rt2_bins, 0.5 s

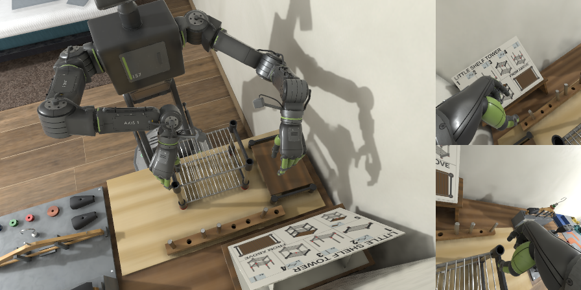R 518 -57 296, 6 5 -100, 72 -69 1, 31, tips 15 15 124, 15 78 125, 6 43 74, -10 41 66, -21 39 60. L 637 247 383, 10 -23 -97, -96 24 -16, 31, tips 15 -15 125, 15 -79 126, 6 -43 74, -10 -40 66, -21 -38 59. Base. Camera 916 -64 1208, -44 18 -88, 40 92 -1

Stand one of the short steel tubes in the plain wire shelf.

0 171 81 114 169 101 161 204 128 137 127 129 118 127 128 128 128 128 128 128 128 128 127 128 127 128 128 128 128 173 128 128 128 128 128 128 128 128 128 128 128 128 128 128 128 128 128 128
